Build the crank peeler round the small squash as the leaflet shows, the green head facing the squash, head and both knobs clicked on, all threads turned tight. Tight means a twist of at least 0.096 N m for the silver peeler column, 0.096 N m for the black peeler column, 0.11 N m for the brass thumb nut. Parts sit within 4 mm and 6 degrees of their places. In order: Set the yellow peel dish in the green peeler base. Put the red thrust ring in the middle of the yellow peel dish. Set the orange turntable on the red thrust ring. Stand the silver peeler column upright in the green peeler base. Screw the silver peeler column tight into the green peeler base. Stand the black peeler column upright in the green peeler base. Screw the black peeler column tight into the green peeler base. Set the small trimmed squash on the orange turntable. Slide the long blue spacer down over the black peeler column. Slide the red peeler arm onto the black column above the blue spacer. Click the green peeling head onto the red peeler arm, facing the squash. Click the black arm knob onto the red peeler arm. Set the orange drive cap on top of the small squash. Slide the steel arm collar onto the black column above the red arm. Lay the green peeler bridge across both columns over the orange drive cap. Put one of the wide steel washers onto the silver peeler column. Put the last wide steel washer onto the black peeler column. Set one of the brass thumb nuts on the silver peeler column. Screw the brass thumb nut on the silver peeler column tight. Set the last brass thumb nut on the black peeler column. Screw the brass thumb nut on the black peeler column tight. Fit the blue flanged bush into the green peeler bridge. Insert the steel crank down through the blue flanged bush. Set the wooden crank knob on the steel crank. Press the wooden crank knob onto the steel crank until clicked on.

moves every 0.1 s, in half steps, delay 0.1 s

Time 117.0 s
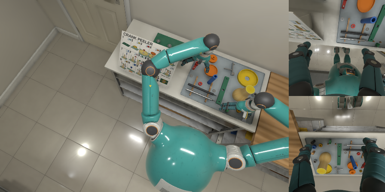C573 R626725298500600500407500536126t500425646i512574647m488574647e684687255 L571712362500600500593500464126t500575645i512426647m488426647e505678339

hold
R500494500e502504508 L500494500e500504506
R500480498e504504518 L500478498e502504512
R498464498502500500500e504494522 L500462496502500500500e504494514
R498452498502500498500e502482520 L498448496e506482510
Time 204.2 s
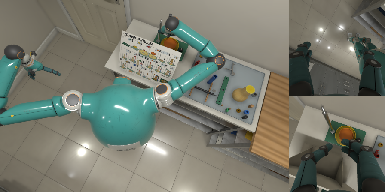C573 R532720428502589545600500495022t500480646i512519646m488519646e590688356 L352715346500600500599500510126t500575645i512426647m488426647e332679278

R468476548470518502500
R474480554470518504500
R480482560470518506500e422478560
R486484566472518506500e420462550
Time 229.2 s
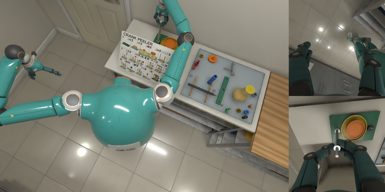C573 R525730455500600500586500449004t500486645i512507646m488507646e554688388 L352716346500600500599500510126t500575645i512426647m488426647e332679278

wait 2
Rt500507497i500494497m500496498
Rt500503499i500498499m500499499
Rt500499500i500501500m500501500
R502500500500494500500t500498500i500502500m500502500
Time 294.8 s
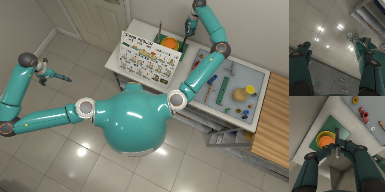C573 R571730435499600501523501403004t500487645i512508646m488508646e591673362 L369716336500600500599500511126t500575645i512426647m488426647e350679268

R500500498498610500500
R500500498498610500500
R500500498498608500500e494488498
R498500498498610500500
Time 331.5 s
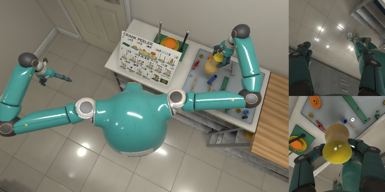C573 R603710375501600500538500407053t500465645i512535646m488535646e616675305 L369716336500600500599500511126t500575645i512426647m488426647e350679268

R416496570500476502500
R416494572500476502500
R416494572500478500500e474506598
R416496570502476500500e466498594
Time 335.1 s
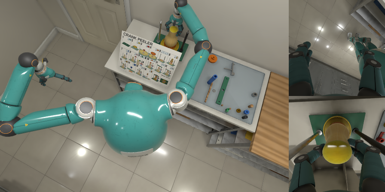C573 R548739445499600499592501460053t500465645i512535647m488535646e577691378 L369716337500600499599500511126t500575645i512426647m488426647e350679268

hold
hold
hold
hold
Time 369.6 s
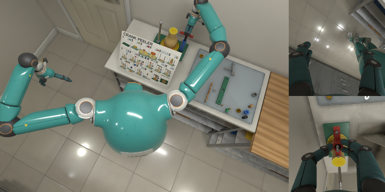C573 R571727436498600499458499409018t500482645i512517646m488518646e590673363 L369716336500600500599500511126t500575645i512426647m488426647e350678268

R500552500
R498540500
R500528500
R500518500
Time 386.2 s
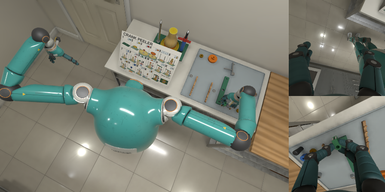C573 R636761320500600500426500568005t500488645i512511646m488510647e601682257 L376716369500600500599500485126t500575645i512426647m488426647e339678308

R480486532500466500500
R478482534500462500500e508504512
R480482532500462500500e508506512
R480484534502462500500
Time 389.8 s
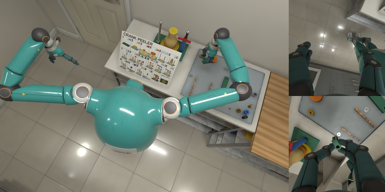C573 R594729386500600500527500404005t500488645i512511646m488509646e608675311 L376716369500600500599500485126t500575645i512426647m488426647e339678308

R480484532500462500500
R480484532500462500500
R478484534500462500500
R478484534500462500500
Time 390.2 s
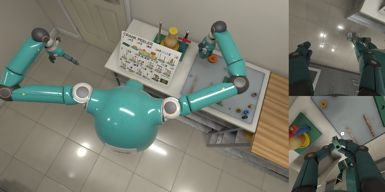C573 R589725394500600500556500417005t500488645i512511646m488509646e605674321 L376716369500600500599500485126t500575645i512426647m488426647e339678308

R480484534500462500500e482488534
R480482534502462500500
R480482534502462500500
R480484532500462500500
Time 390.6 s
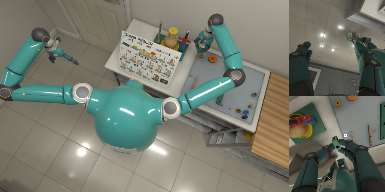C573 R585722400500600500575501434005t500488645i512511646m488509646e602672327 L376716369500600500599500485126t500575645i512426647m488426647e339678308

R480486530500462500500
R480488530500462500500
R480488530502462500500
R482488528502462498500
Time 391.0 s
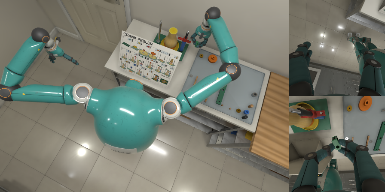C573 R580719407499600500591501459005t500488645i512511646m488509646e597672334 L376716369500600500599500485126t500575645i512426647m488426647e339678308

R484486528500462498500
R484486528500462500500
R482488528500462500500
R484490526500462500500
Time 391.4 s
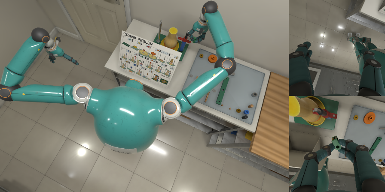C573 R577716413500600500599500486005t500488645i512511646m488509646e593671341 L376716369500600500599500485126t500575645i512426647m488426647e339678308

R486490522502464500500
R492494512502478500500
hold
R500500500
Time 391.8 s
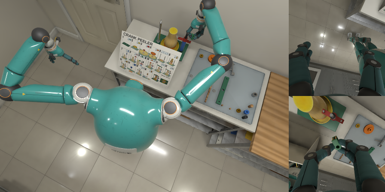C573 R574715417500600500600500507005t500488645i512511646m488509646e590672345 L376716369500600500599500485126t500575645i512426647m488426647e339678308

hold
R498500502500498500500
R494496510500484500500
R486492522500470500500
R474486542500464500500
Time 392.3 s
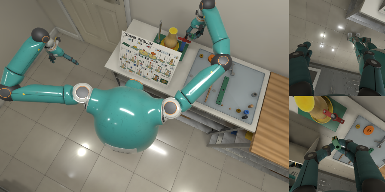C573 R574714418500600500599500512005t500488645i512511646m488509646e589672346 L376716369500600500599500485126t500575645i512426647m488426647e339678308

R464482560500462500500
R462484558500462500500
R468492548500462498500
R476500538502462498500
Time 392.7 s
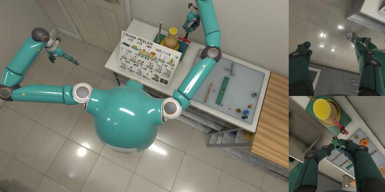C573 R567711429499600500592501539005t500488645i512511646m488509646e576672357 L376716369500600499599500485126t500575645i512426647m488426647e339678308

R480508532502462500500
R482524530500466500500
R484540528500472500500
R488564520500484500500
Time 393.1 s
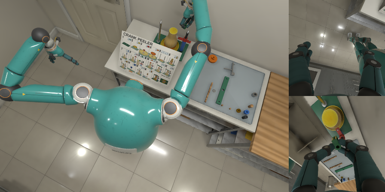C573 R562713436500600500578501563005t500488645i512511646m488509646e566674364 L376716369500600500599500485126t500575645i512426647m488426647e339678308

R496578510
R500574502
R500558500502500500500e524518496
R500538500
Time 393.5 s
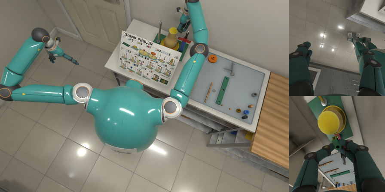C573 R561728439500600499573501568005t500488645i512511646m488509646e568681366 L376716369500600499599500485126t500575645i512426647m488426647e339678308

R500522500
R500510500
R500504500
hold
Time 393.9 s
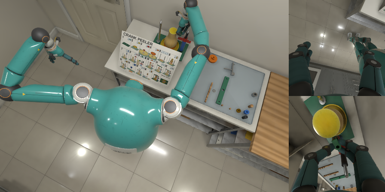C573 R561734439500600500573500569005t500488645i512511646m488509646e570683365 L376716369500600500599500485126t500575645i512426647m488426647e339678308

hold
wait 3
R520500504500500498500
R538500508500500496500
R536502508500500496500
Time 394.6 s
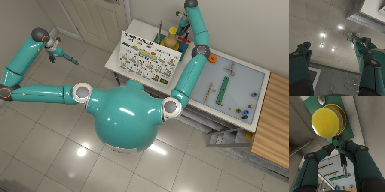C573 R562734439500600500573500569005t500488645i512511646m488509646e570683365 L376716369500600500599500485126t500575645i512426647m488426647e339678308

R524502506500500496500
R512500504
R506500502
hold
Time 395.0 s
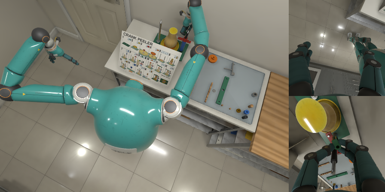C573 R568734441503600500573498569005t500488645i512511646m488509646e569684366 L376716369500600500599500485126t500575645i512426647m488426647e339678308

hold
hold
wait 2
R484500496502500500500
R470502494502500498500
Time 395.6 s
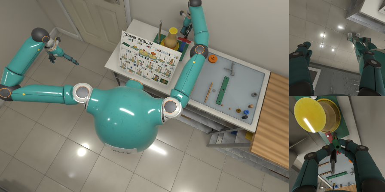C573 R568735441503600500573498569005t500488645i512511646m488509646e568684366 L376716369500600500599500485126t500575645i512426647m488426647e339678308

R466504492502500498500
R468504494502498498500
R480506496
R490510498
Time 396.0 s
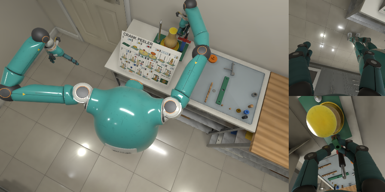C573 R562735439505600502572495569005t500488645i512511646m488509646e571683365 L376716369500600500599500485126t500575645i512426647m488426647e339678308

R496508498
R498504500
hold
hold
hold
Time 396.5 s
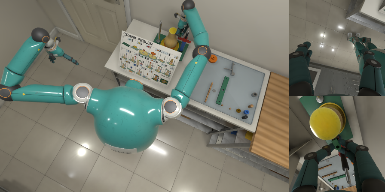C573 R560737439504600502572495569005t500488645i512511646m488509646e571683365 L376716369500600500599500485126t500575645i512426647m488426647e339678308

R500502500
R500504500
R500506500
R500506500
R500506500
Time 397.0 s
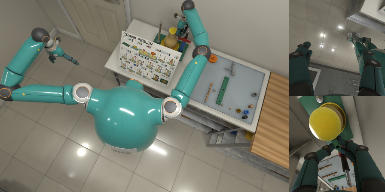C573 R560738439504600502572495569005t500488645i512511646m488509646e572684365 L376716369500600500599500485126t500575645i512426647m488426647e339678308

R500508500
R500508500
R500508500
R500508500
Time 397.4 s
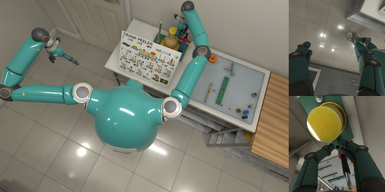C573 R560739439505600502572495569005t500488645i512511646m488509646e572684365 L376716369500600500599500485126t500575645i512426647m488426647e339678308

hold
R500508500
hold
R500500500
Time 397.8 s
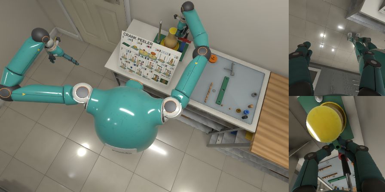C573 R560740439505600502572495569005t500488645i512511646m488509646e572685365 L376716369500600500599500485126t500575645i512426647m488426647e339678308

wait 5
Rt500516493i500485493
Rt500524487i500478489m500481491
Rt500527484i500476487m500479489
R500504500
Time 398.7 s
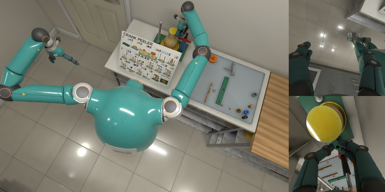C573 R560740439505600502572495569005t500488645i512510646m488509646e572685365 L376716369500600500599500485126t500575645i512426647m488426647e339678308

R500506500m500479489
R500508500t500526485
R500510500
R500512502
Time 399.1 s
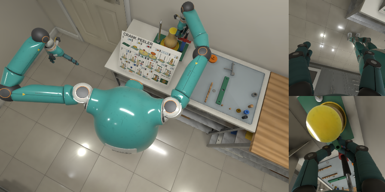C573 R560740439505600502572495569004t500488644i512510646m488509646e572685364 L376716369500600500599500485126t500575645i512426647m488426647e339678308

R500514502
R500514500
R502516500
R502518502
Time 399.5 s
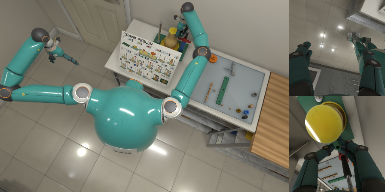C573 R560741439505600502572495569004t500488644i512510646m488509646e572685365 L376716369500600500599500485126t500575645i512426647m488426647e339678308

R500520502
R500522500
R502524500
R502526500
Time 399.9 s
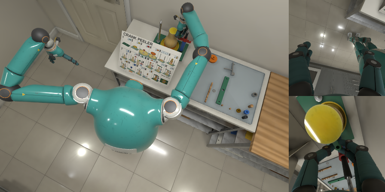C573 R560742439505600503572495569004t500488644i512510646m488509646e573686365 L376716369500600499599500485126t500575645i512426647m488426647e339678308

R500522502t500527484i500478489m500479489
R502524500
R502528500
hold
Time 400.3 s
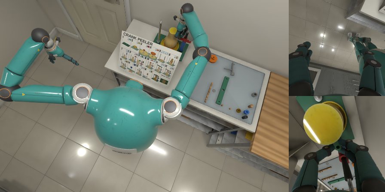C573 R560742439505600503572495569004t500489644i512510646m488509645e573686364 L375716369500600500599500485126t500575645i512426647m488426647e339678308

hold
R502502504500500500500
hold
hold
hold
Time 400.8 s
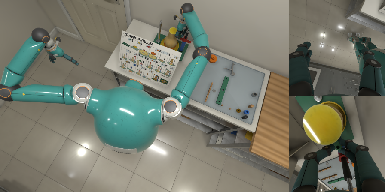C573 R560742439505600503572494569004t500489644i512511646m488509645e573686365 L376716369500600499599500485126t500575645i512426647m488426647e339678308

hold
R500500500
hold
hold
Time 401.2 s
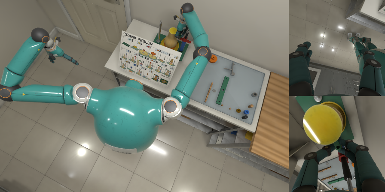C573 R560742439505600503572494569004t500489644i512511646m488509645e573686364 L376716369500600500599500485126t500575645i512426647m488426647e339678308

hold
Rt500525486i500478489m500479490
Rt500513494i500489495m500490496
Rt500499500i500500501m500499500
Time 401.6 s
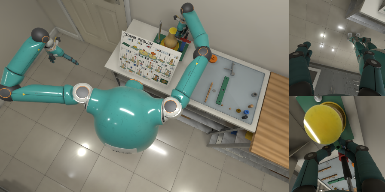C573 R560742439505600503572494569004t500489644i512511646m488509645e573685364 L376716369500600500599500485126t500575645i512426647m488426647e339678308

Rt500498500i500501500m500501500
Rt500498500i500503500m500503500
Rt500498499i500504499m500504499
Rt500491500i500511500m500511500
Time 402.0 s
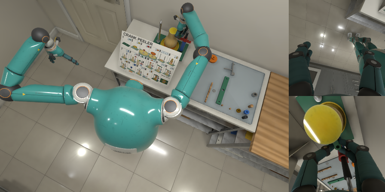C573 R560742439505600503572494569009t500486644i512513647m488511646e573685364 L376716369500600500599500485126t500575645i512426647m488426647e339678308

Rt500486501i500516500m500516501
Rt500489501i500511500m500513501
Rm500507501
Ri500501500m500502500
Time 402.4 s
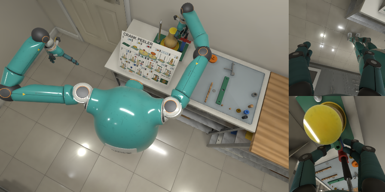C573 R560742439505600503572494569034t500474645i512526647m488525646e573686364 L376716369500600500599500485126t500575645i512426647m488426647e339678308

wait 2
R500498500498500500500
R500492498498500502500
R498468498
R498434498
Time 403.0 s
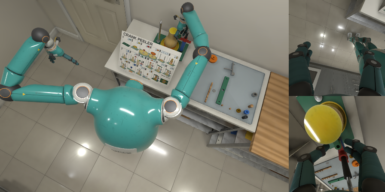C573 R560741439504600502572495569037t500473645i512527647m488527646e573685364 L376716369500600500599500485126t500575645i512426647m488426647e339678308

R498410498
R496406498
R496414498
R498424500
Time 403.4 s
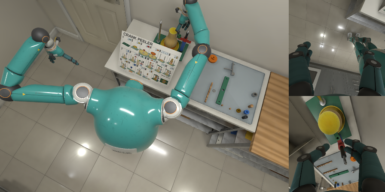C573 R560724439504600502572496569037t500473645i512527647m488527646e569678364 L376716369500600500599500485126t500575645i512426647m488426647e339678308

R498440500
R498454500
R500468500
R500480500
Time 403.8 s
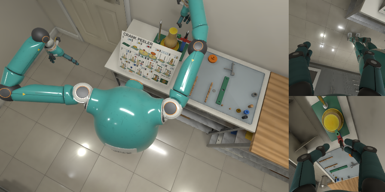C573 R559710439504600502572496569037t500473645i512527647m488527646e562672366 L376716369500600500599500485126t500575645i512426647m488426647e339678308

R500490500
hold
hold
hold
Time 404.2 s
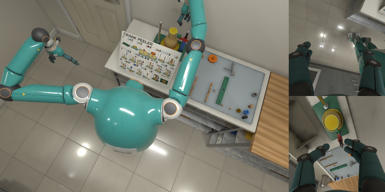C573 R559707438504600502572496569037t500473645i512527647m488527646e559671366 L376716369500600500599500485126t500575645i512426647m488426647e339678308

B499497500
B497490500
B495483500
B494478500
B494478499
